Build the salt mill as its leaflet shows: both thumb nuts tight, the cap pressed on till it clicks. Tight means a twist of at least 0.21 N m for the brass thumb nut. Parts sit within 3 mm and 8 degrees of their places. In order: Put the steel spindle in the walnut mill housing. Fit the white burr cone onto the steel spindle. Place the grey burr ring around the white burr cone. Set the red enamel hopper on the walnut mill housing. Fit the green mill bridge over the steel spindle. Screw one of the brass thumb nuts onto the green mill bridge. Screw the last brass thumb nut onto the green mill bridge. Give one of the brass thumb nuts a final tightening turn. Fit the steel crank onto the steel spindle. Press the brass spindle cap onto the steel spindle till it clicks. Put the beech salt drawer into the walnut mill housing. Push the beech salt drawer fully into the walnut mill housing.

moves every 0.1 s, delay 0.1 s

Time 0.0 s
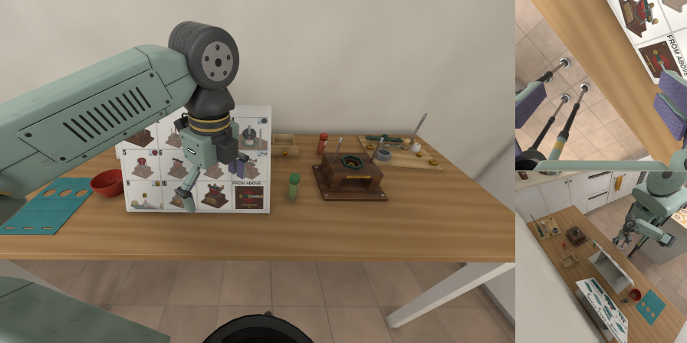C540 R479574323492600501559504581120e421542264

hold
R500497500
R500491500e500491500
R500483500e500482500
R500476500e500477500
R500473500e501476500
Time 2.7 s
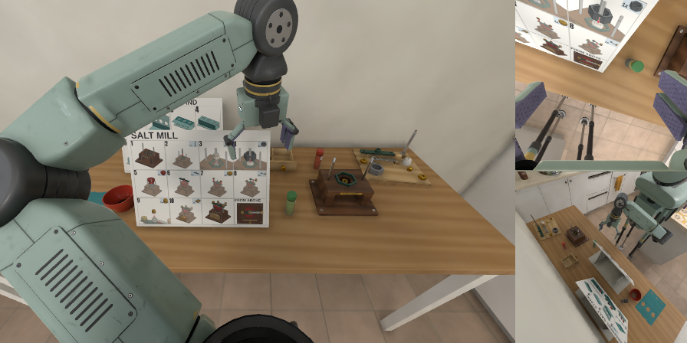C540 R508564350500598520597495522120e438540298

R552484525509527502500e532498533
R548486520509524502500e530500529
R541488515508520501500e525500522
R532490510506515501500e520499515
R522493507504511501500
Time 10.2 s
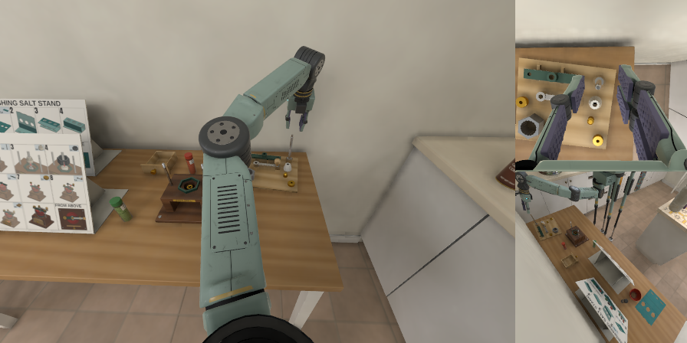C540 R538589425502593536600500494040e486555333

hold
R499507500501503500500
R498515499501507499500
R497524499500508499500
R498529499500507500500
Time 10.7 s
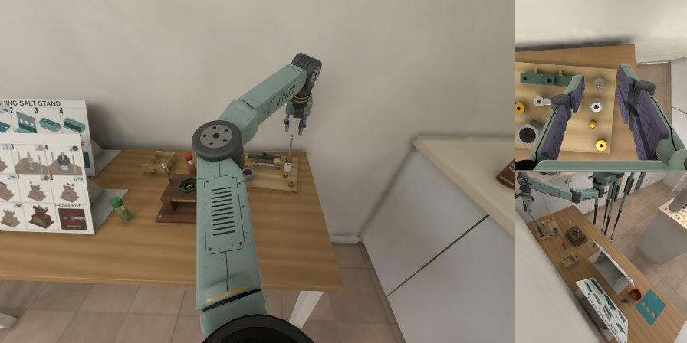C540 R538594425505593537599500487040e481558333

R499532499500504500500
R500533500e491520502
R499527500
R500522500500501500500
R500512500
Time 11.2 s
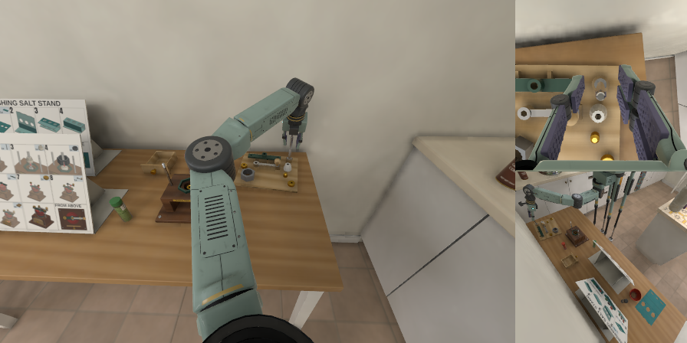C540 R537610425507593537598500483040e476567333

R500507500
hold
hold
R500500500500500500460
hold
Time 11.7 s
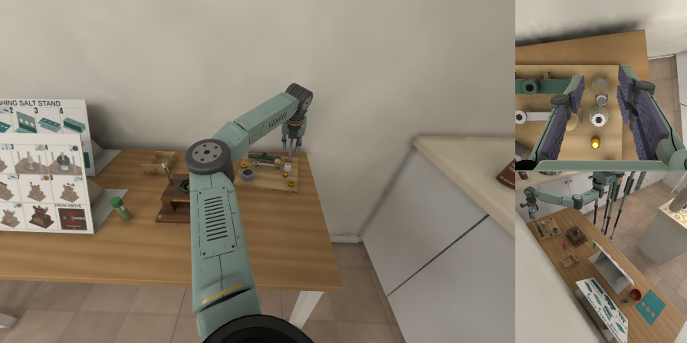C540 R537611425507593537598500482039e476568333

hold
hold
hold
hold
hold
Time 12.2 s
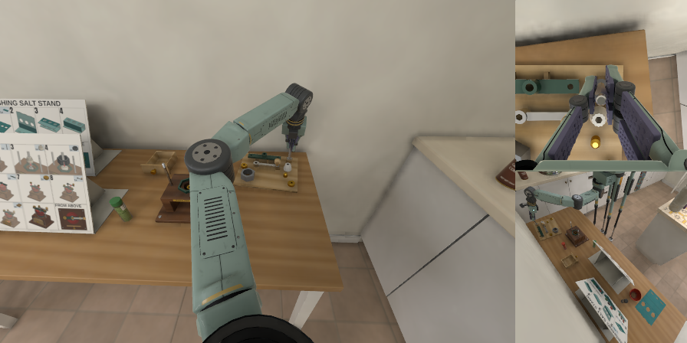C540 R537612425507593537598500482010e476568333

hold
hold
hold
R500493500
R500484499
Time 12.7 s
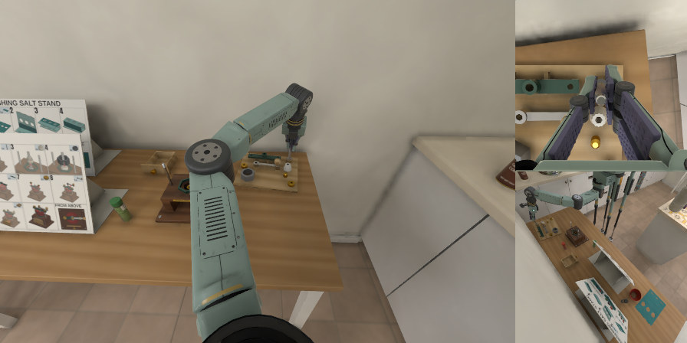C540 R537611425507593537598500482010e476567333

R497474497
R491469495500499500500
R482465492
R474467488
R466471484500499500500
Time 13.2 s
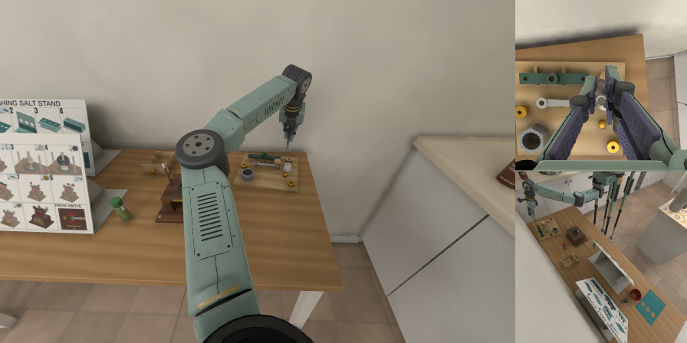C540 R530595422507593537599500483010e471559330

R460475481499498500500
R458479481499498500500
R457480480
R456480479500499500500
R456480479499498500500
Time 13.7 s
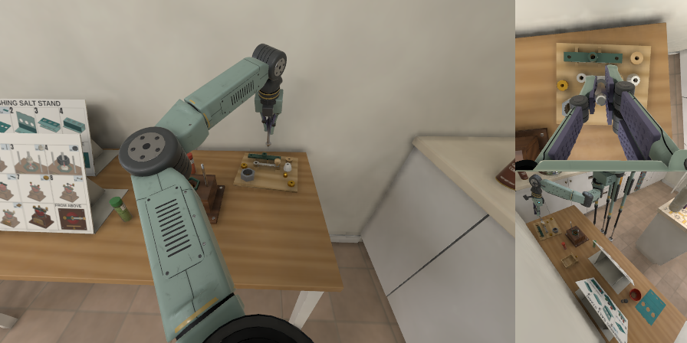C540 R507582411506592538599500486010e453554319

R457481480
R457480479500498500500
R456481478
R457482478499499500500e478498477
R456482478499498501500
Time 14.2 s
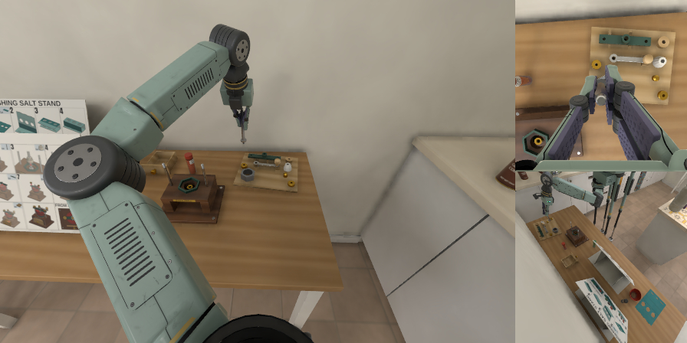C540 R484572400505593538599500489010e438551305

R457485477
R458487474500498500500
R459489472
R460493470499498500500
R460497467499498500500
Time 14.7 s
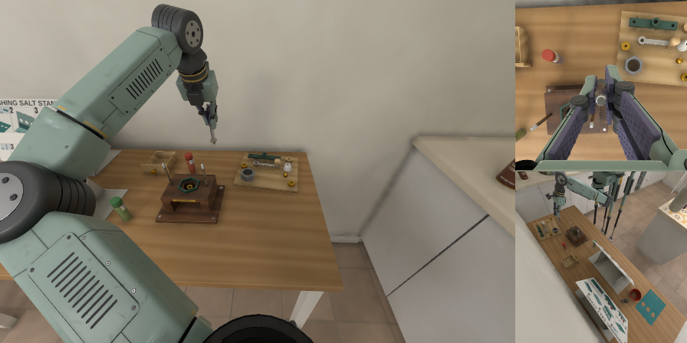C540 R461565385503593538600500492010e427551289

R464503467
R467509467500499500500
R474517473499498500500
R481524480
R489532488
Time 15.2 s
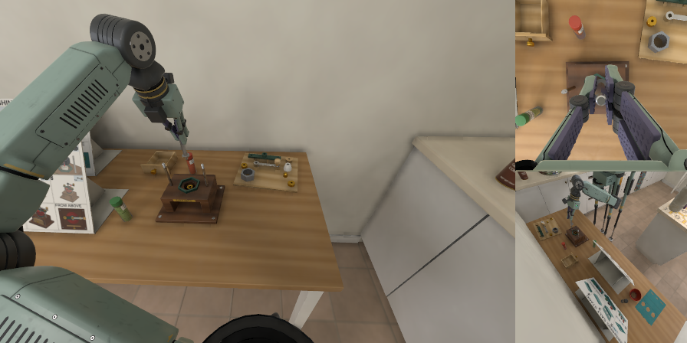C540 R445572370502593538600500495010e417558272

R495536494
R498533498e494521495
R500529499
R500521500
R500513500
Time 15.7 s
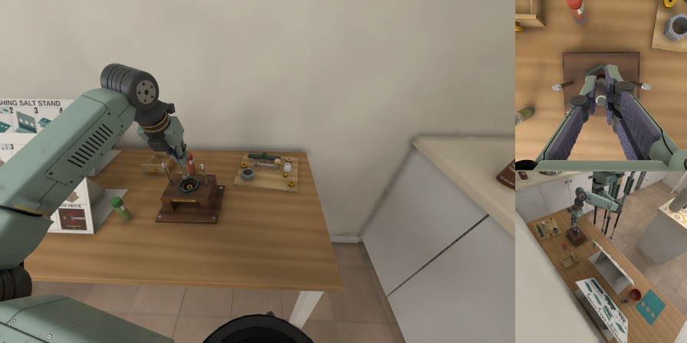C540 R444588368502593537600500495010e414568268

hold
R500501500
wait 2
R500503500
R500506500
R501509500500499500500
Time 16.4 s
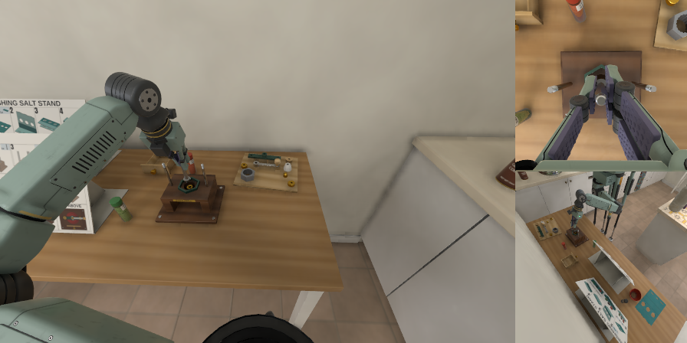C540 R444591368502593537600500495010e413569267

R501511500
R500511500
R500510500
R500509500
R500507500
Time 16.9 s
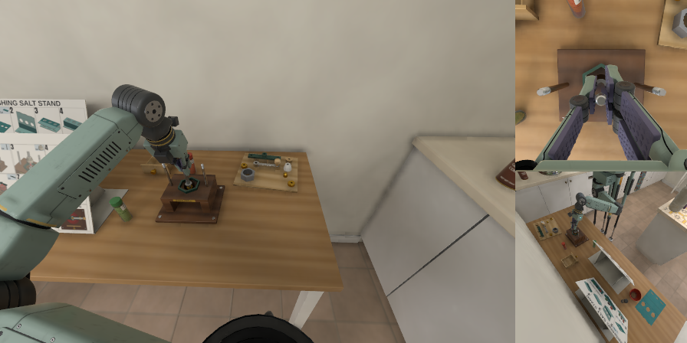C540 R444597368502593537600500496010e413572267

R500505500
R500503500
hold
hold
R500500500500500500519
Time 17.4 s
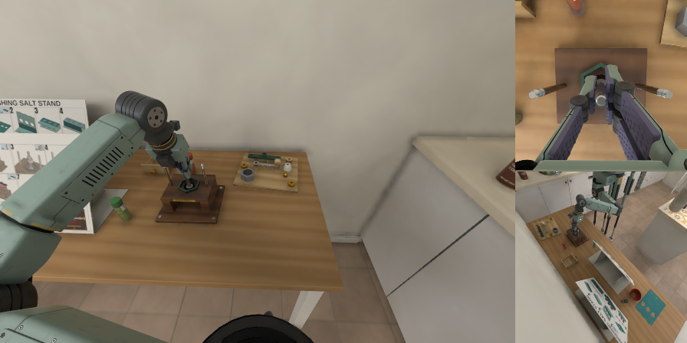C540 R444599368502593537600500496010e413573266

hold
hold
hold
hold
hold
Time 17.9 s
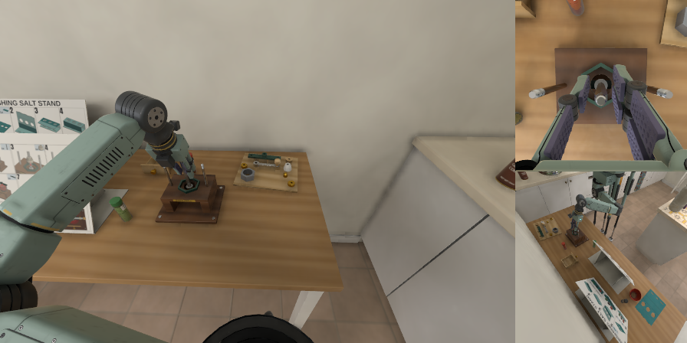C540 R444599368502593537600500496029e413573266

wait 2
R500493500
R500485500
R501474500
R502466502500499500513
R507462507500497500500
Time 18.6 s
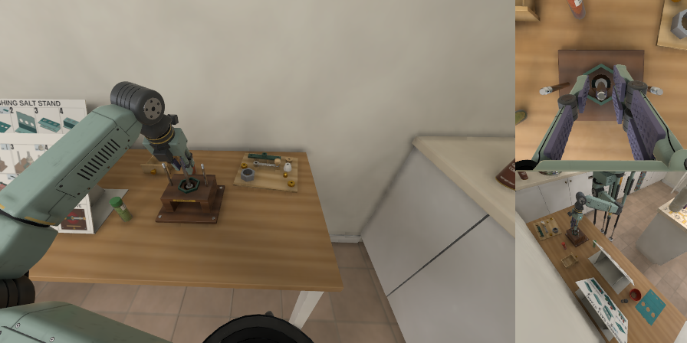C540 R444590369502593537600500496029e414567268

R513464511500495500500
R522471518500491500500
R530480524500487499500
R537490529500485499500
R540498530499485499500
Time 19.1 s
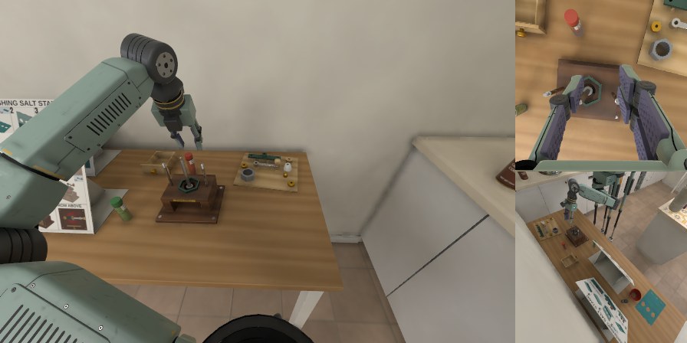C540 R455575378497593537599499512042e423553283

R541505527499485498500e525489539
R542509524498485498500e526493538
R542513521496485497500
R543515519495484496500
R544518518495484495500
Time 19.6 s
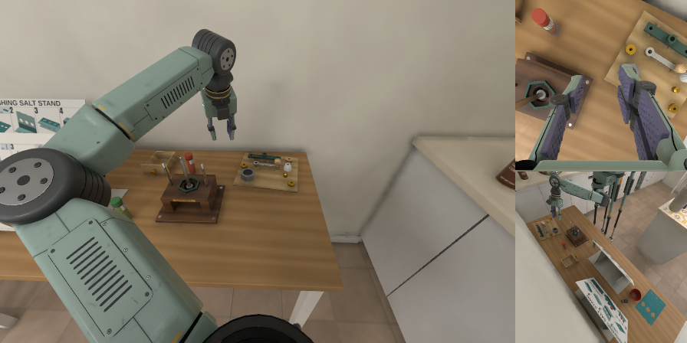C540 R478579391491595529592497540042e438549303

R544520517494485495500
R544521516494486496500
R545522516495486496500
R545522516495486496500
R545522516495486495500
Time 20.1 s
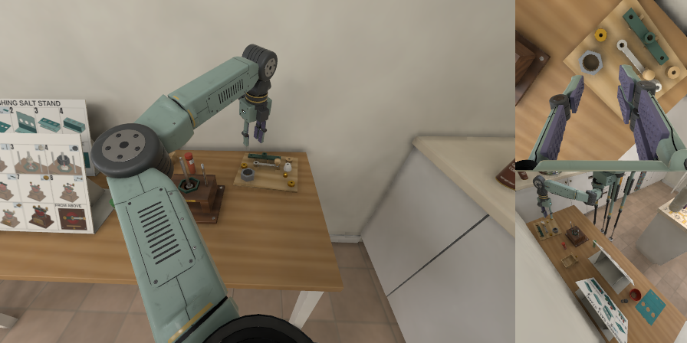C540 R502590400492598516576496564042e457552321

R545522516495486495500
R545523516495486496500
R542526515495486496500
R537529513495488496500
R528530510497491497500
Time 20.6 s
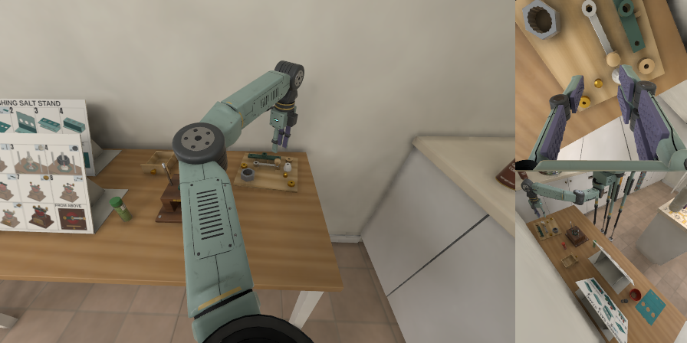C540 R526603408497600503556499583042e480560333

R521530508498493498500
R511523505
R505516502500499499500
R502507500
R500502500
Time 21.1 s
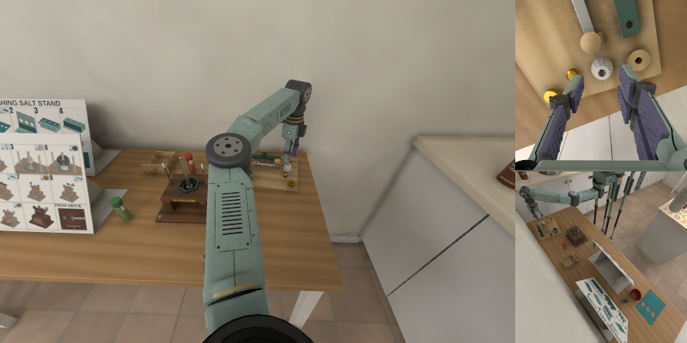C540 R534615411500600499549501587042e486566335

hold
hold
R500507500501500500500
R500515500
R500521501
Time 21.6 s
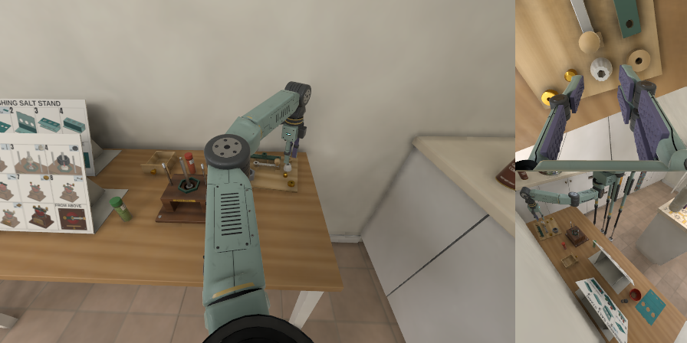C540 R534618411500600500549500587042e484567335

R501521500
R500519500
R500514500
R500509500
R500505500
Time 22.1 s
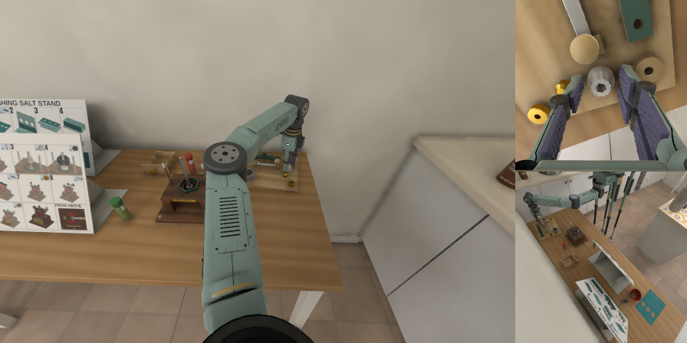C540 R534627411500600500549500587042e483571336

hold
hold
R500500500500500500460
hold
hold
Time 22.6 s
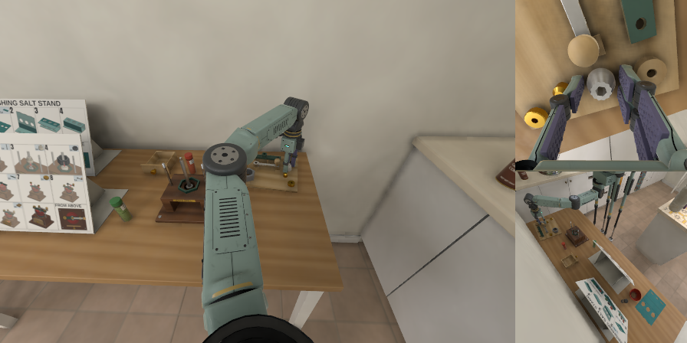C540 R534628411500600500549500587037e483571336

hold
hold
hold
hold
hold
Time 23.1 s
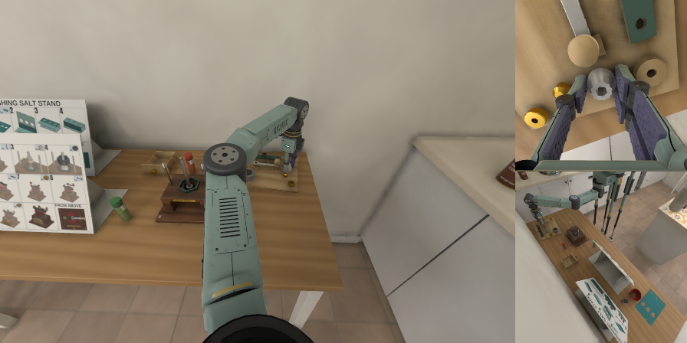C540 R534628411500600500549500587032e483571336

R500492500
R499484500
R496474498501500500500
R491467496501501500500
R482463494502502501500
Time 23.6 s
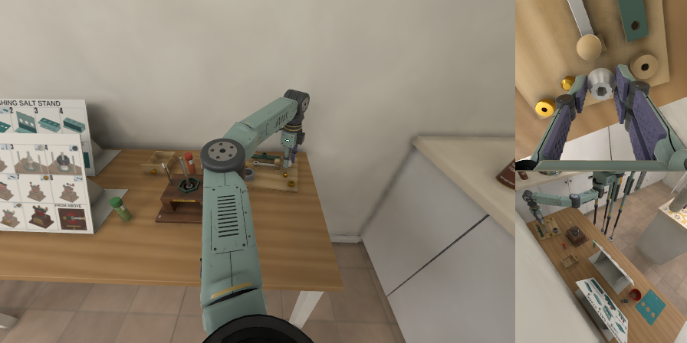C540 R532618410500600502550499587032e481566335

R475463491503503502500e475483489
R466465487504504502500
R460469485505505502500
R457471484505505503500
R457472484505505503500
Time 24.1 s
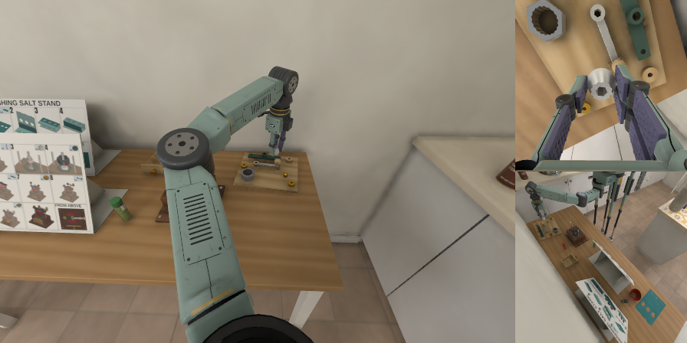C540 R514600403496599511556493582032e463557326

R456471484505505503500
R456472484505505503500
R457472485505505503500
R457473485505505503500
R458473484505506503500
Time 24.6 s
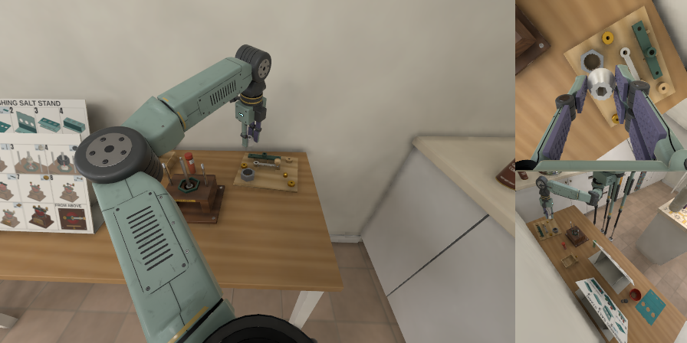C540 R490585395493597522565488575032e444549310

R457474483505506503500
R456475482505506503500e474496468
R456477480504506502500e476499469
R457481479499505501500
R457485476494505500500
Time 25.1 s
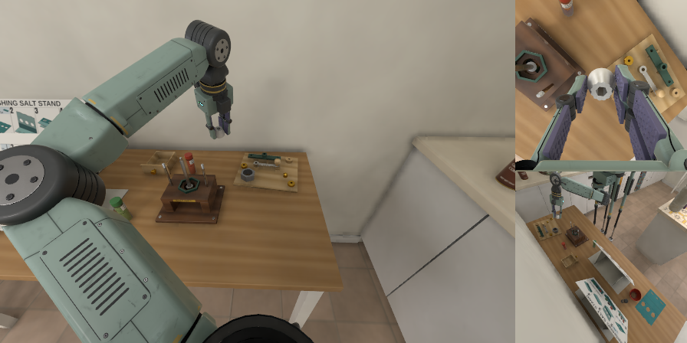C540 R466572385492595530573485567032e431547293

R460491474489505498500
R463498473486505497500
R469506474485505497500
R475512478485504497500
R482517483488503498500e497503496
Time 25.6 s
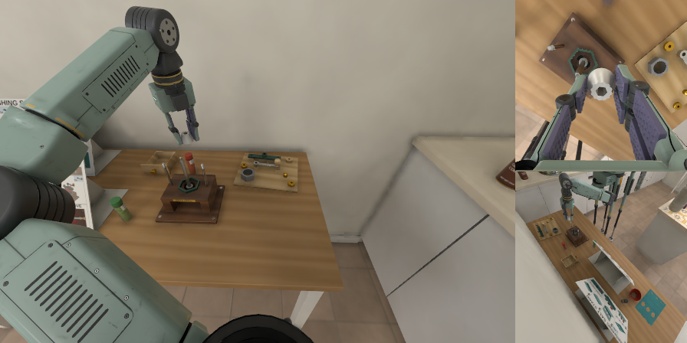C540 R448572371499600507579496561032e427548287

R488519489492502499500e498497493
R493516493
R498511498499500500500
R500506500
R500502500
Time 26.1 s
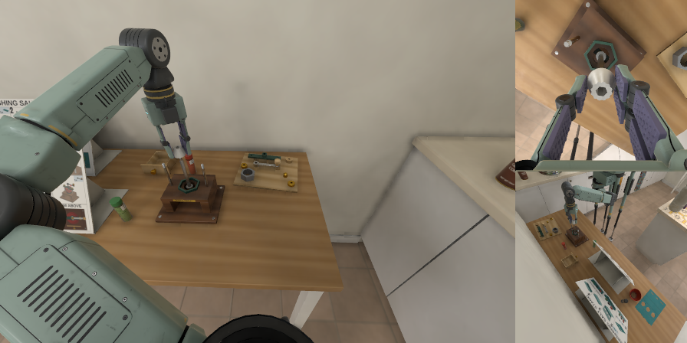C540 R444579368500600500580500560032e425548285

hold
hold
R500502500
R499505500
R499507500
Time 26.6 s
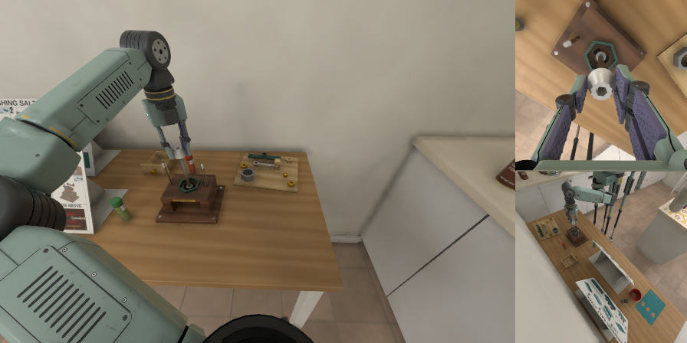C540 R444580368500600500580500560032e425549285

R500509500
R500512500
R500515500
R500519500
R500524500
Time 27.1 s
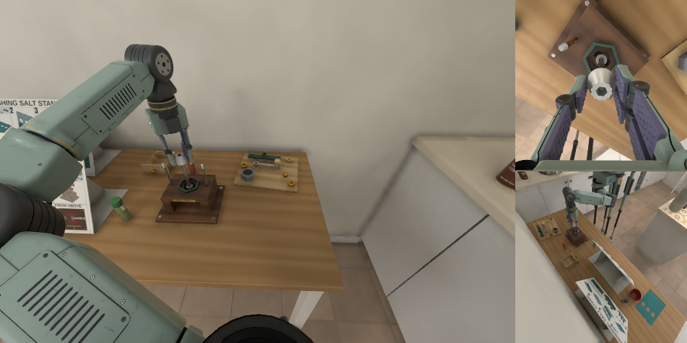C540 R444588368500600500580500560032e423552284

R500528500
R500530500
R500529500
R500526500
R500522500
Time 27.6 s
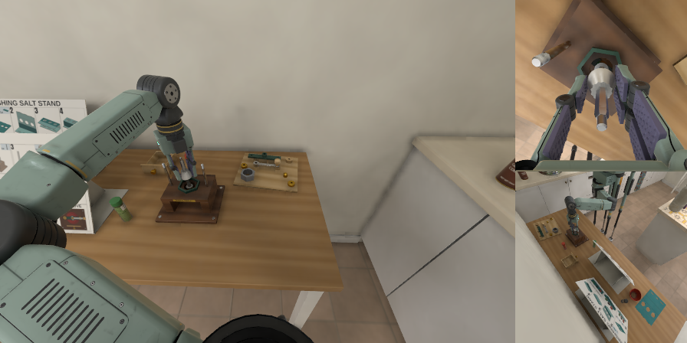C540 R444603368500600500580500560032e420560282

R500515500
R500509500
R500504500
R500501500
hold
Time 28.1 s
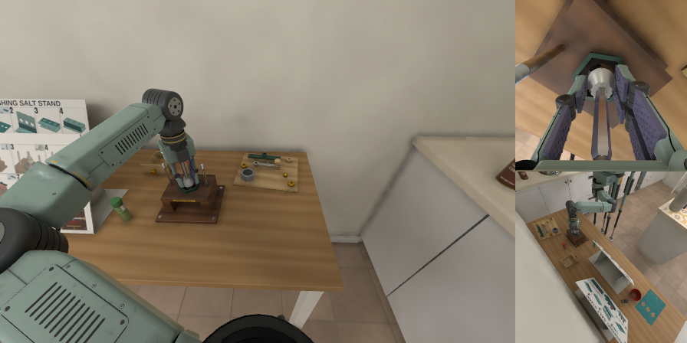C540 R444608368500600500580500560032e420562282

hold
R500500500500500500514
R500500500500500500511
hold
hold
hold
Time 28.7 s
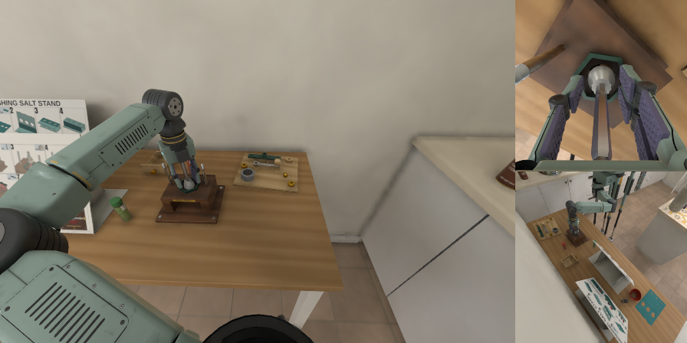C540 R444608368500600500580500560043e420562282

hold
R500493500
R500484500
R500474500
R500466500
R501456501
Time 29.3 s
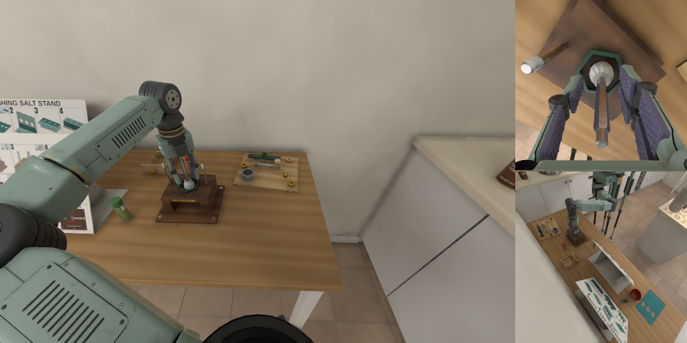C540 R444599368500600500580500560044e421557283

R502454502500501500527
R505457504502502501500
R507464506505504502500
R510474509508506504500
R513482512510508506500
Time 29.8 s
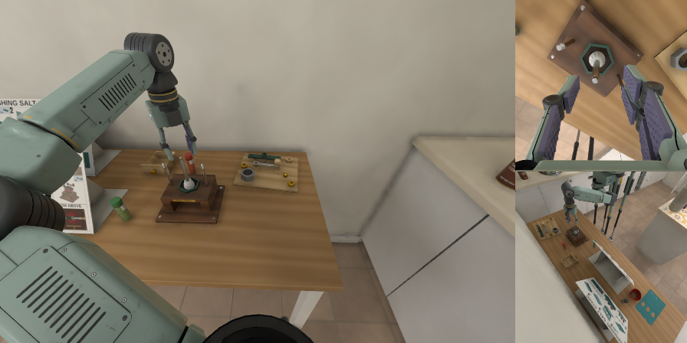C540 R446577370498600506582498557060e426546284

R517491514512509506500
R520498516513510506500
R523504517512511506500
R526509518510512505500e498510505
R529514518507514503500
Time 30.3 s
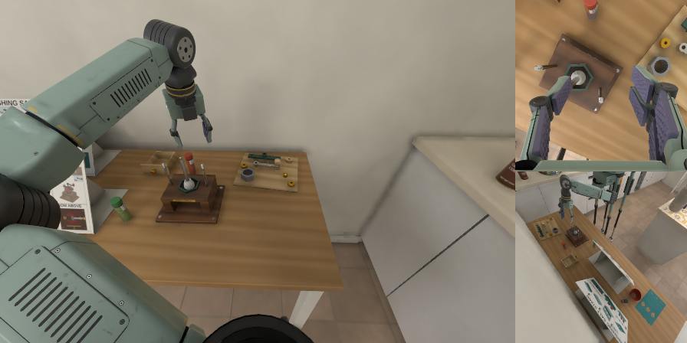C540 R457575378490596528592498540071e426547285

R530519518504516502500
R533524519502517501500
R534528519501518500500
R534530518500518500500
R535533518500517501500
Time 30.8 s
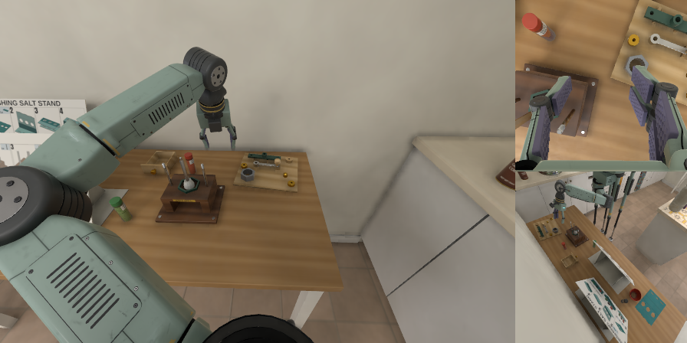C540 R474587388497594535599499510070e429555295

R534535517500516500500
R530537515500514500500
R522537511500511500500
R516533508501508500500
R509524504
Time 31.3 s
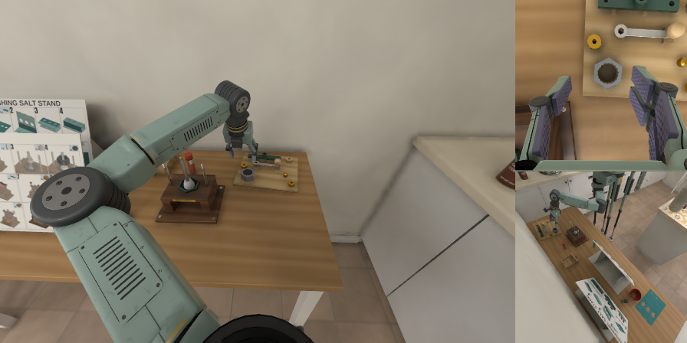C540 R490606396505594534599500485070e432565305

R504516502
R501508500500500500500
hold
R500500500
hold
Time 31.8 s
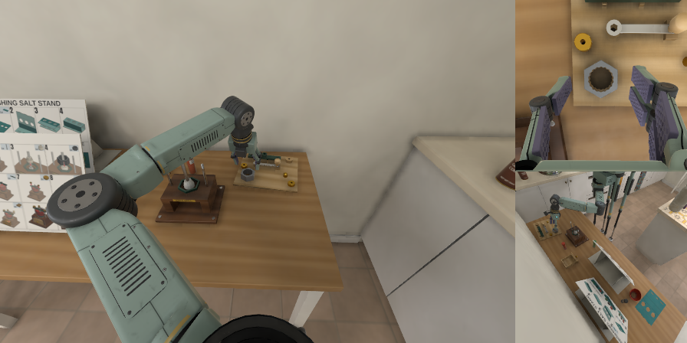C540 R492612397506594534598500483071e432567305

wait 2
R500507500
R500515500
R500521500
R500522500
R500519500
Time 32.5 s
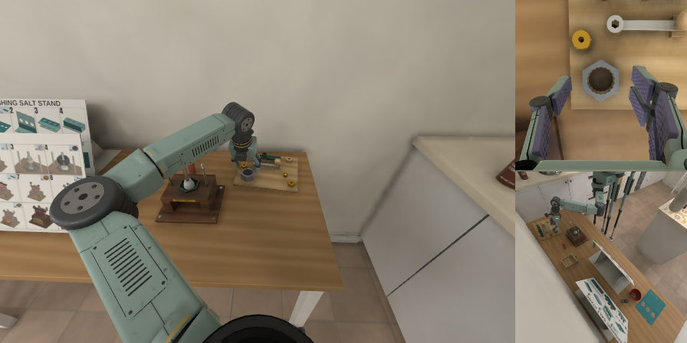C540 R492619397506594534599500483070e432571305

R500514500
R500509499
R500505500
hold
R500500500
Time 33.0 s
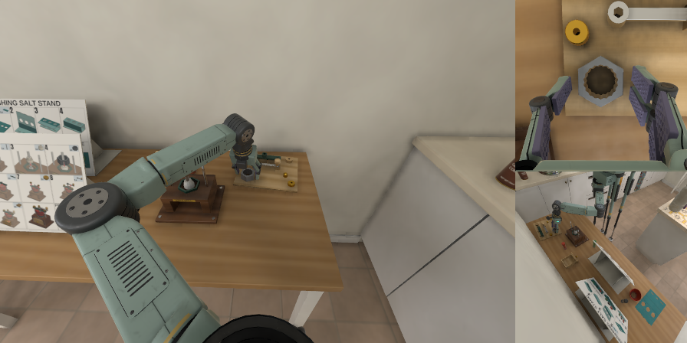C540 R492625397506594534598500483071e432573305

R500500500500500499460
R500500500500500500460
R500500500500500500460
R500500500500500500460
R500500500500500500460
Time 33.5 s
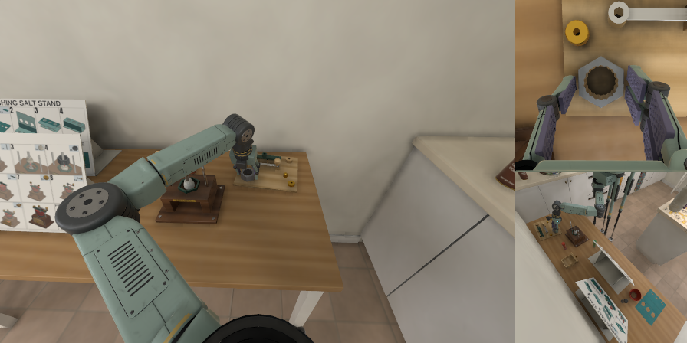C540 R492625397506594534598500483052e431573305

R500500500500500500490
R500500500500500500490
R500500500500500500490
hold
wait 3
R500493500
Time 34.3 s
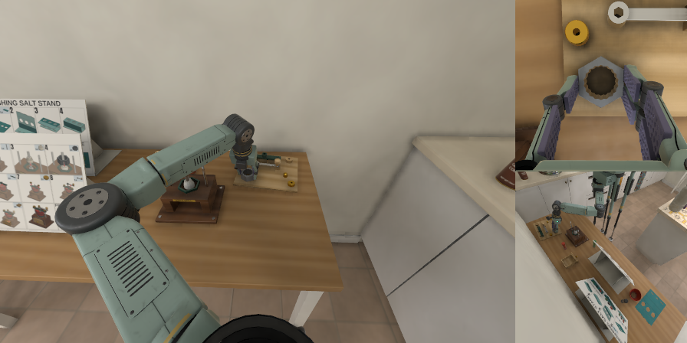C540 R492625397506594534598500483052e431573305

R499484500
R497474498
R494466496
R489459494500499500500
R483457490
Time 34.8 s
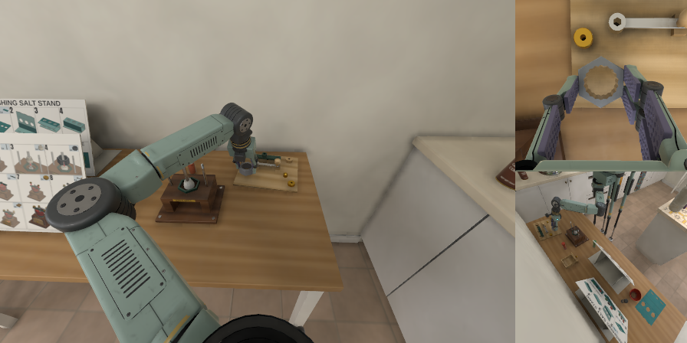C540 R490612396506594534599500483052e431566303

R477458487499498500500e492485484
R472460485499498500500
R470461483500497500500
R469461482500497500500
R469462482500497501500
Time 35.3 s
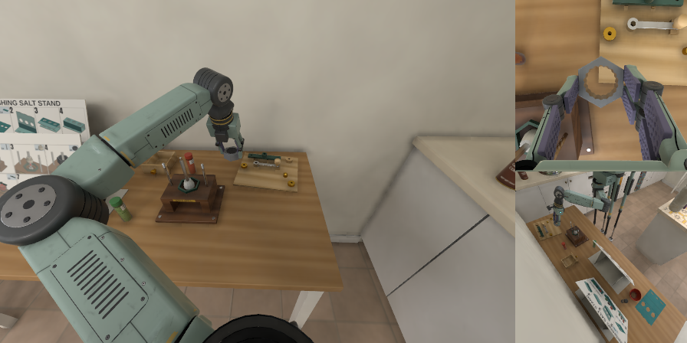C540 R476590388505594535599500487052e426557292

R468463482499497501500
R467465480499497500500
R466469479500497500500
R464476477500497500500
R466488476500497500500
